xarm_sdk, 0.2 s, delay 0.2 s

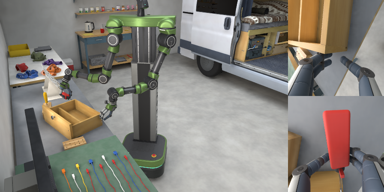R 153 -722 88, 4 1 -100, -85 53 -3, 34, tips 0 -21 141, 12 30 148, -12 30 148. L 446 -243 73, 35 -51 -78, -69 42 -59, 20, tips 0 19 146, 12 -18 146, -12 -18 147. Base. Camera 1976 387 1045, -89 -17 -43, -18 98 -1
right.set_servo_cartesian([153.0, -722.4, 88.1, -178.2, 1.8, -122.2])
right.set_gripper_position(231)
right.move_thumb(0.0, -21.2, 141.2)
right.move_index(11.5, 30.1, 148.0)
right.move_middle(-11.5, 30.2, 147.7)
left.set_servo_cartesian([446.0, -243.3, 73.0, -143.0, -11.8, -130.3])
left.set_gripper_position(132)
left.move_thumb(0.0, 19.0, 145.6)
left.move_index(11.5, -17.8, 146.4)
left.move_middle(-11.5, -17.6, 146.7)
base.move(0.0, 0.0, 0.0)

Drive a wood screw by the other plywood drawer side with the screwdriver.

right.set_servo_cartesian([160.1, -710.0, 84.9, -178.9, 3.1, -122.3])
right.set_gripper_position(129)
right.move_thumb(0.0, 15.3, 120.8)
right.move_index(11.5, -10.5, 129.2)
right.move_middle(-11.5, -10.5, 129.6)
left.set_servo_cartesian([440.1, -252.7, 73.2, -142.9, -12.2, -132.0])
left.set_gripper_position(144)
left.move_thumb(0.0, 19.3, 145.7)
left.move_index(11.5, -20.6, 148.3)
left.move_middle(-11.5, -17.6, 147.0)
base.move(0.0, -0.3, 0.0)
